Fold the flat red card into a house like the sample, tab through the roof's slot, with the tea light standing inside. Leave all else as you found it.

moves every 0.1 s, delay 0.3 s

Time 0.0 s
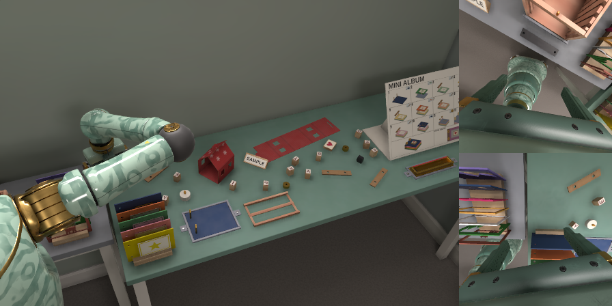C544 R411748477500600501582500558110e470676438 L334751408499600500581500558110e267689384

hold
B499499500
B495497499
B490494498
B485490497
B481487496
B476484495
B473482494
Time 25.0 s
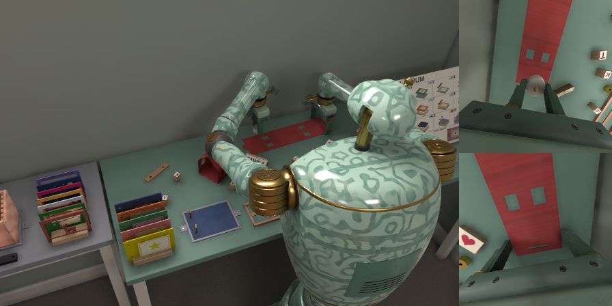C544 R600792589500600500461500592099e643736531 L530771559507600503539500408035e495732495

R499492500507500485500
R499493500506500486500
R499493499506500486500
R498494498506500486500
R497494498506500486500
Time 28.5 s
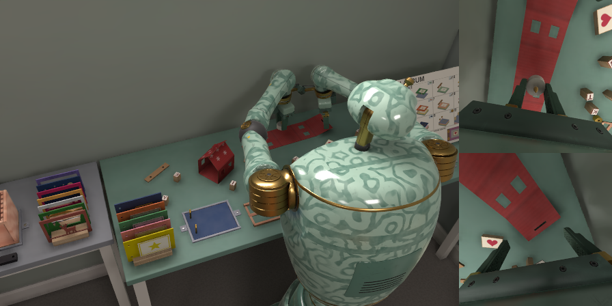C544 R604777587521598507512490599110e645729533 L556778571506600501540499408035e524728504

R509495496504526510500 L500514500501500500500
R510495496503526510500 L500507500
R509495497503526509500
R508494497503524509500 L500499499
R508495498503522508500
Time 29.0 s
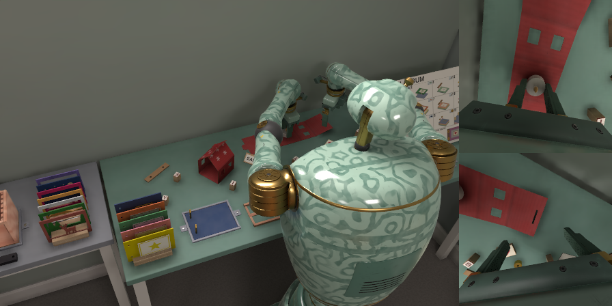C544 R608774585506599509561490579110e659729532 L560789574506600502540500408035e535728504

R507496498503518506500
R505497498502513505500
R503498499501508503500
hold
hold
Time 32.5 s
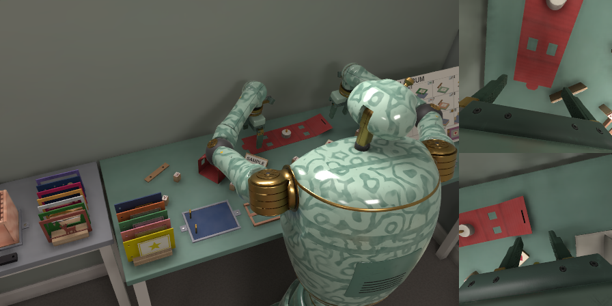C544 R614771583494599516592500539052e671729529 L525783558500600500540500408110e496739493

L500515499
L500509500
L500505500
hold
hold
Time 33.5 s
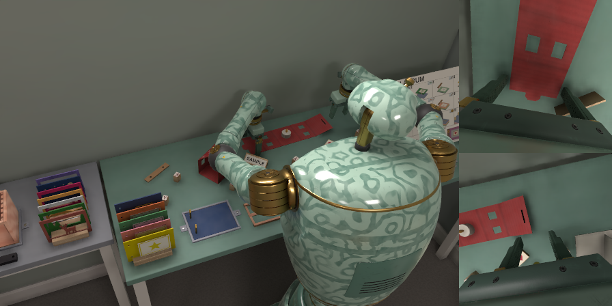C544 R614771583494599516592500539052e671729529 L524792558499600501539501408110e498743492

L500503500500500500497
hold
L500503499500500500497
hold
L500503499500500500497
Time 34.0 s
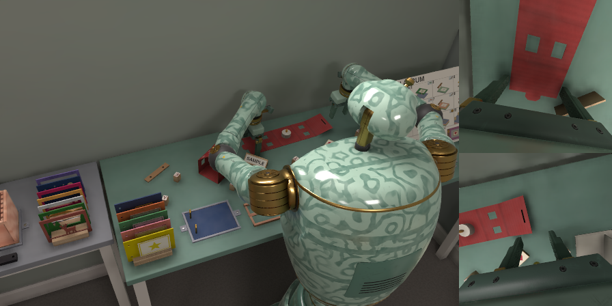C544 R614771583494599516592500539052e671729529 L524792558499600500539501408104e498743492

hold
hold
hold
L500498500497500506500
L500493500494500512500
L501491500494501515500
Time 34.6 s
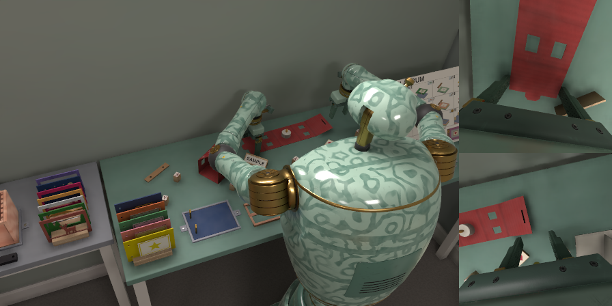C544 R614771583494599516592500539052e671729529 L524792558499600500539501408099e498743492

L501492499494501515500
L501493499494500516500
L502493500495500516500
L503493500496500516500
L503493500497499517500
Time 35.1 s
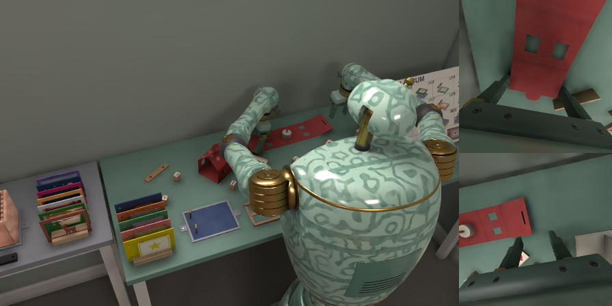C544 R614771583494599516592500539052e671729529 L524789559476597490539500408099e506738497

L503492500498499517500
L503493499498499516500
L503494499498499515500
L503495499499500513500
L503496499499500509500
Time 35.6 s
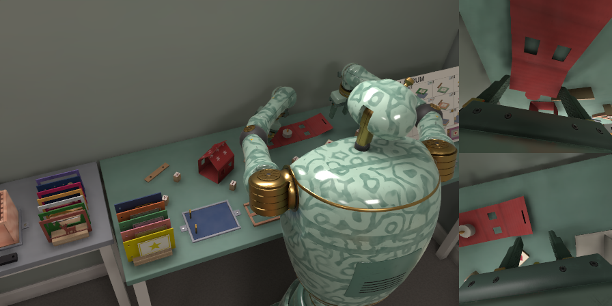C544 R614771583494599516592500539052e671729529 L526785559446582483539507408099e526732503

hold
L499502500501500495500
L496505500502501486500
L494506499503501482500
L495506499503501481500
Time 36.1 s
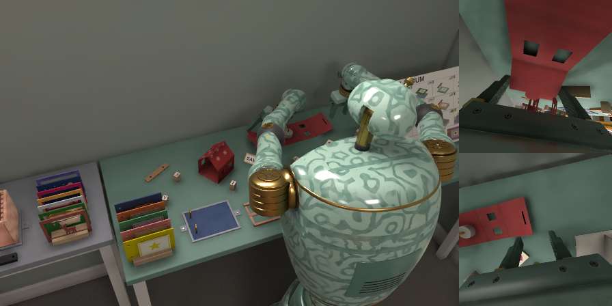C544 R614771583494599516592500539052e671729529 L527784559436574481539510408099e536730503

L497507500503501481500
L498507500503501482500
L498504500502500489500
hold
hold
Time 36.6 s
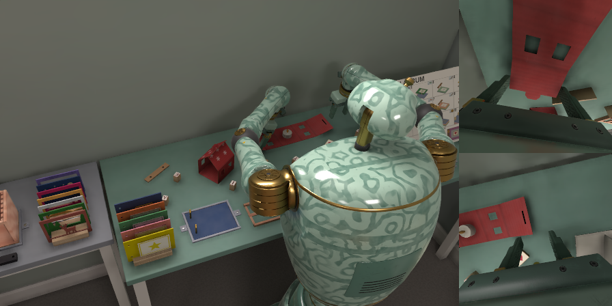C544 R614771583494599516592500539052e671729529 L525788559464592487538502408099e516734501

L501499499
hold
R498500498501500501500 L500498499500499500511
R488502493504499502500 L500491499500496500500
R476503486508498504500 L499484499502491499500
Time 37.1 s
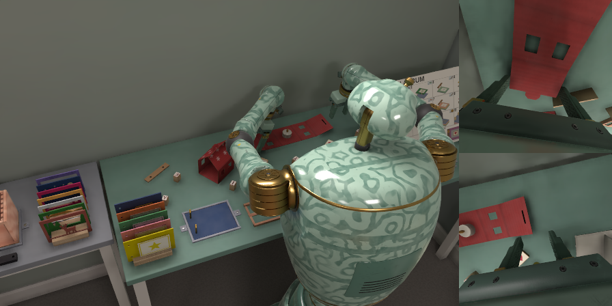C544 R614771583494599516592500539052e671729529 L525788559470595488539501408099e512736500

R466504479511498506500 L495484497504482498500
R460506476513497507500 L492488495505474498500
R457507475513497507500 L491494495506470497500
R457506475513497507500 L491497495506470497500
R456506474514497507500 L490498495506470497500
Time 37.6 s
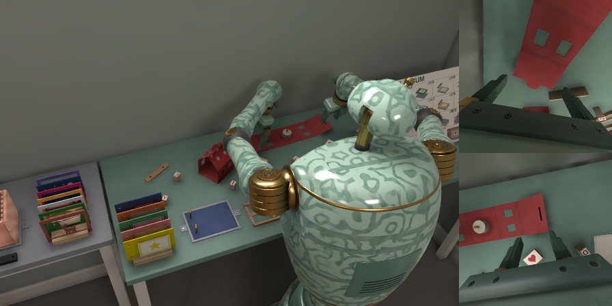C544 R599774575485594531591500542052e671735527 L523782558475596486562504421110e507732500

R456506476514497507500 L490499495506470497500
R458510486511497506500 L490500495506469497500
R460515496508498505500 L490500496506469498500
R471519504 L490500496506470498500
R483522508 L490500496507470497500
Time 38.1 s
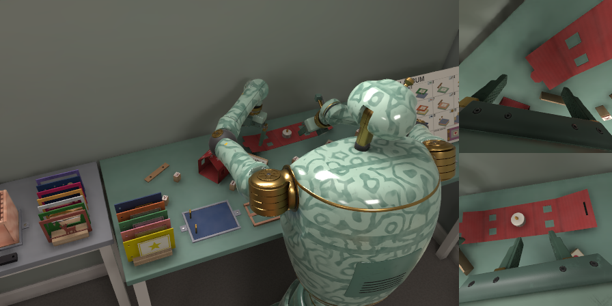C544 R576778564473581551588500547052e661745525 L518782555489599488595507469110e496732496

R492520506 L490500496506472497500
R498516503 L491500496505474497500
R501509501 L493500497504479498500
L494500498504484499500
L497500499502491499500
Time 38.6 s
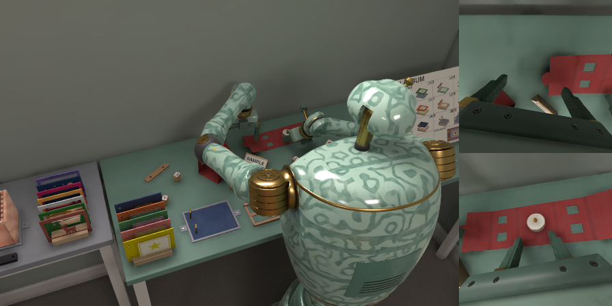C544 R566789566471579554588500547052e653751523 L512782553498600497597503524110e485732489

hold
L501499500500500500500
hold
L500499499
R500501500
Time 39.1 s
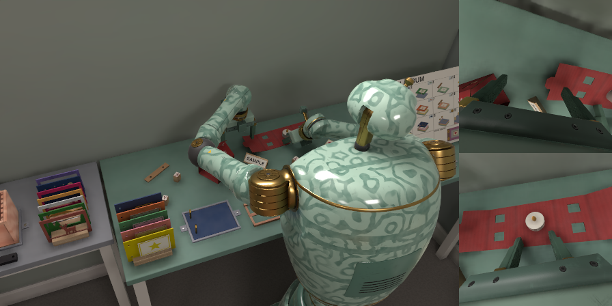C544 R566790566471579554588500547052e653751523 L511782553500600500592500539110e482732487

R500502500
hold
hold
L500501500500500500460
L501503500500500500460
L501505499500500500460
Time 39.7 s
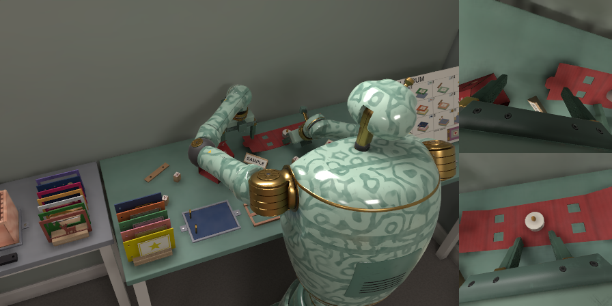C544 R566790567471579554588500547052e653751523 L511782553500600500592500539110e482732487

L501507499500499500460
L501510499500499500460
L501513499500500499473
L502515500
L503515501
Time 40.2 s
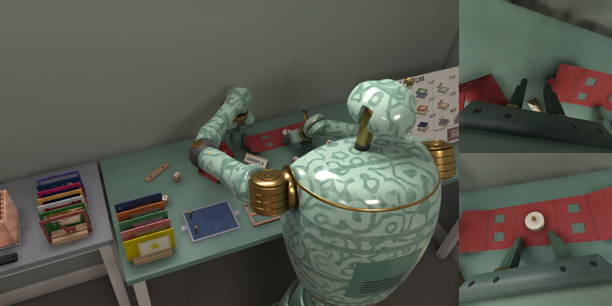C544 R566790567471579554588500547052e653751523 L511785553500600500592500539024e483733487

L504511501
L504505501
L504501501
L505499502
L504496502
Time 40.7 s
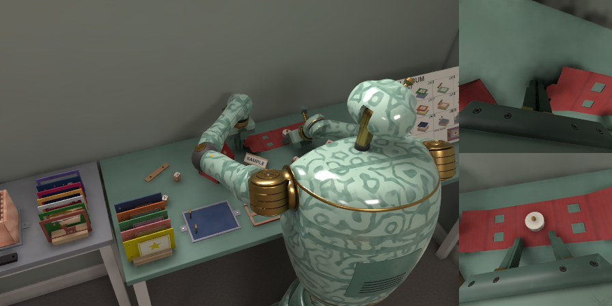C544 R566790567471579554588500547052e653751523 L513792553500600500592500539004e485738487

L502492501
L504487501
L506483502
L508482503
L510483503
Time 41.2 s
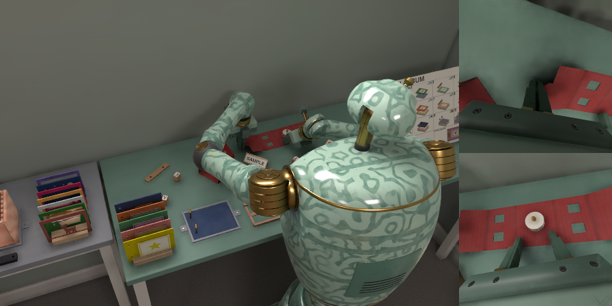C544 R566790567471579554588500547052e653751523 L515789554500600500592500539003e486736488

L511484504
L513485505
L513487505
L515489506
L516495506
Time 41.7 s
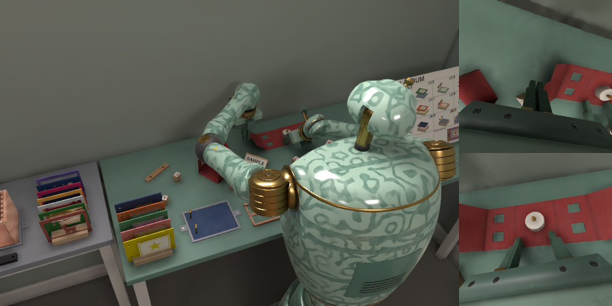C544 R566790567471579554588500547052e653751523 L519781556500600500592500539003e487732491

L516502506
L516505507501500498500
L516506507503500494500
L510508504506500485500e491521488
L503511501509500479500
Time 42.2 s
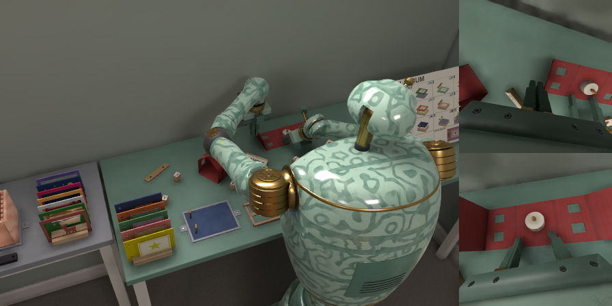C544 R566790567471579554588500547052e653751523 L528778560501600500592499539003e494729495

R500501500500500500500 L499515499507499485500
L500517500503499493500
L505499502502500496500
L510483504502500496500
L517477507502500495500
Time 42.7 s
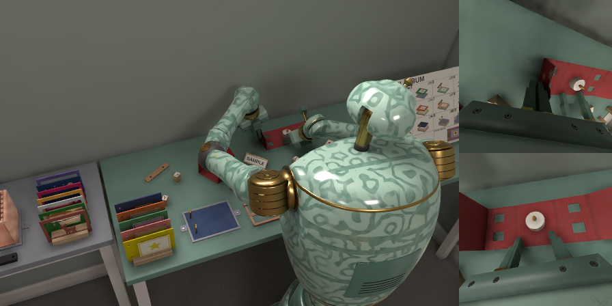C544 R566790566471579554588500548052e653752523 L531785561525596511588472538003e490740489

L523478509502500494500
L527483511503500492500
L530487512504500490500
L531493513504500491500
L530498513504500492500
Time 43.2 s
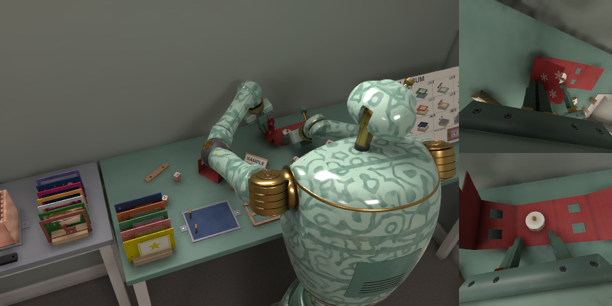C544 R566790567471579554588500547052e653752523 L540776565534593514585463537003e492737491

L526502511503500493500
L521505508503500495500
hold
L499500499500500499500
L482493492499500500500
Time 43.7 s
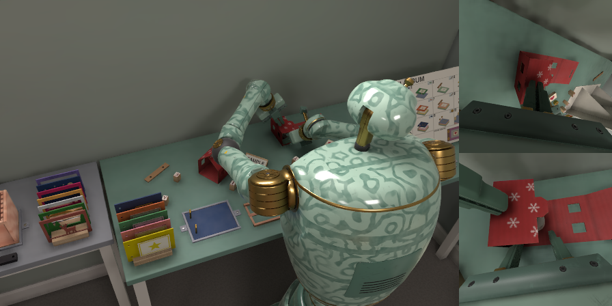C544 R566790567471579554588500548052e653752523 L556774572548585521579448533003e502740495

L467488486499500502500
L457491482
L453497480499500502500
L451504479
L455509481
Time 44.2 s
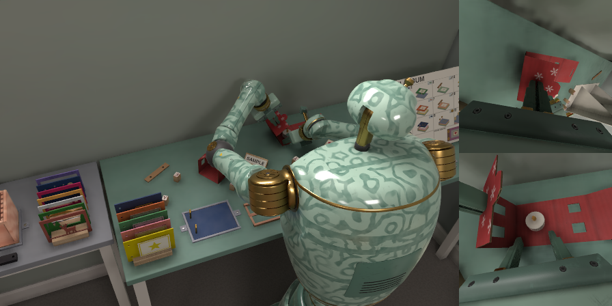C544 R566790567471579554588500548052e653752523 L547771568547586520579448533003e496740493

L472507488
hold
hold
hold
R505486499 L505499482502500503540
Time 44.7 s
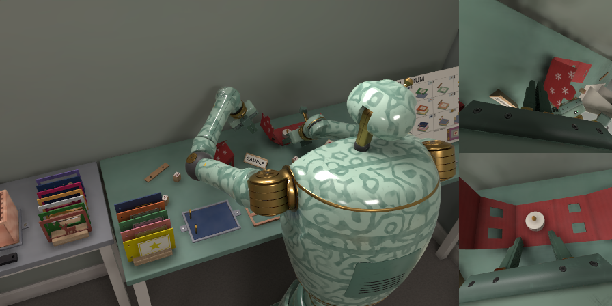C544 R566790567471579554588500547052e653752523 L527774559546586520579450534003e480741481

R511472498 L510498464504499507540
R525469498498500499500e522483506 L515498454506499509539e481506474
R539477502494501497500e531479505 L521499456507499511500e488505481
R546487513489502494500 L532503475509499516500e506504503
R546493522484503492500 L542507496511498521500e526504526
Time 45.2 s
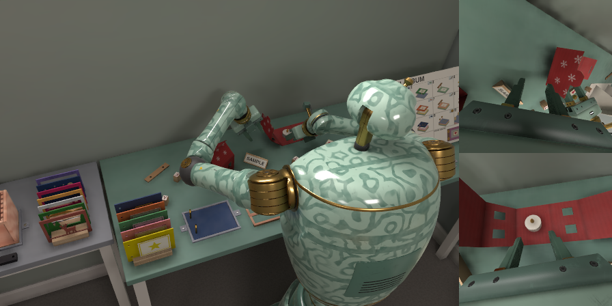C544 R570783566471579554588500548052e655750524 L530773550540589524583454533049e476742476

R546496527481503490500 L546508511513498522500
R544497527480503490500 L545507519513498521500
R543496526480503490500 L545507522514498521500
R542496526481503490500 L542508524513498520500
R536499527483503491500 L531512531510498515500
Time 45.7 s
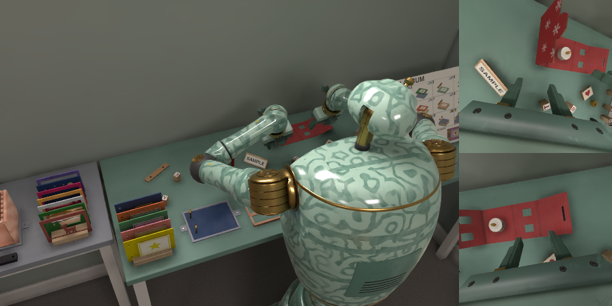C544 R594777576484593532590501544052e667738527 L550776544508590543593478528052e483745481

R526503528487503493500 L518519536507499510500
R511508526492502495500 L506524533
R500511520 L499525524
R497508511500500499500 L497522513
L498518504
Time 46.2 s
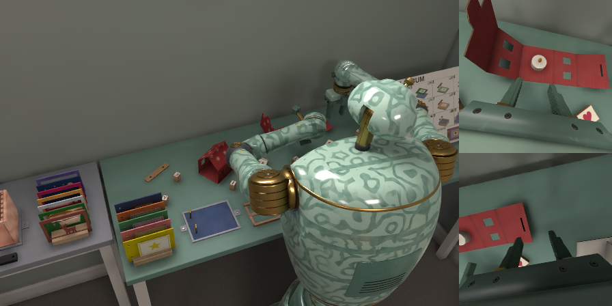C544 R613777590498600501592501539052e660728532 L566784561482579558596500529052e511745495

L499510501
hold
hold
L499508500499500499500
hold
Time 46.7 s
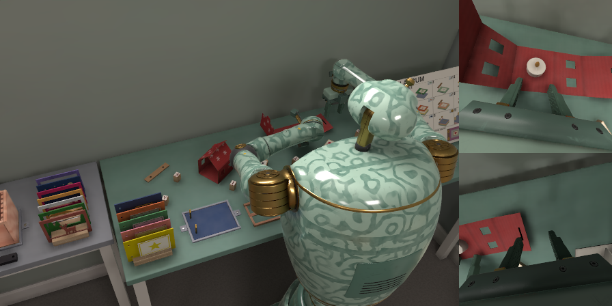C544 R612780594500600500592500539052e651727534 L566790566481578560596501529052e515746495

hold
hold
R500500502
R500501502
hold
R500500501
